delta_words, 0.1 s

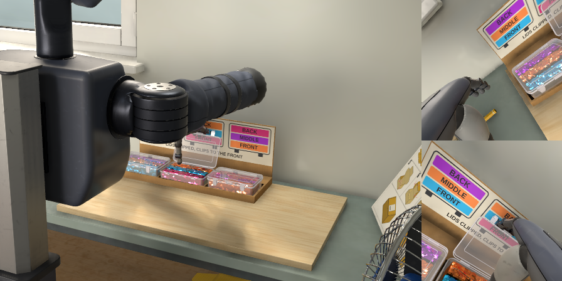R -50 583 1719, 16 91 39, 36 -42 83, 96, tips 15 -17 120, 21 113 120, 4 112 123, -13 113 119, -28 109 99. L -350 586 1725, 4 99 10, -39 11 -92, 96, tips 15 17 120, 21 -111 121, 4 -112 122, -12 -112 119, -28 -108 100. Base. Camera 701, 1 31 95, 100 -4 0

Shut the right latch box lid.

R left 11 near 26 tipnear 1 tipleft 1t500500500i500497502m500501499r500499500l500500501 L right 0t500499500i500500500m500499500r500500500l499497498 B500500500
